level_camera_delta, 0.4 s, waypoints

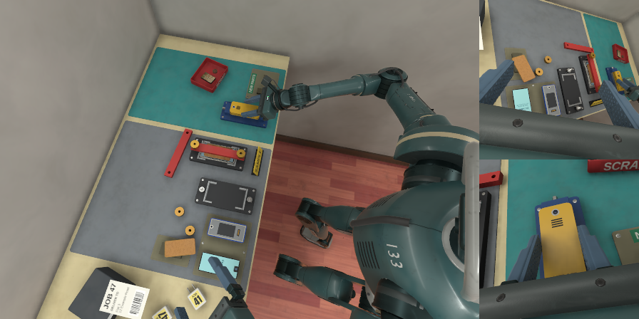R 38 790 501, -77 62 16, 21 0 98, 47. L -70 533 -63, -51 58 63, 54 -36 76, 110. Base. Camera 841, 2 94 35, 100 -2 0

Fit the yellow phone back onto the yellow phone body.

R498496500500500499490 L500500500 B500500500
